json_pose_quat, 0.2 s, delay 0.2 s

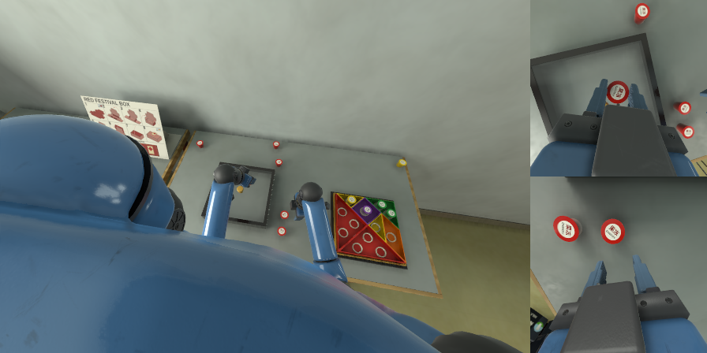R 383 1 64, -2 6 -100, 90 43 1, 50. L 421 260 129, 49 -8 -87, -16 -99 1, 39. Base. Camera 90 27 850, 45 20 -87, 41 -91 0
{"right": {"position": [0.383, 0.001, 0.064], "rotation": [0.023, -0.532, -0.846, -0.019], "gripper": 0.050}, "left": {"position": [0.421, 0.260, 0.129], "rotation": [0.023, 0.963, -0.077, 0.257], "gripper": 0.039}, "base": [0.000, 0.000, 0.000]}

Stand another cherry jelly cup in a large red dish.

{"right": {"position": [0.359, 0.047, 0.057], "rotation": [0.002, -0.532, -0.846, -0.004]}, "left": {"gripper": 0.038}}
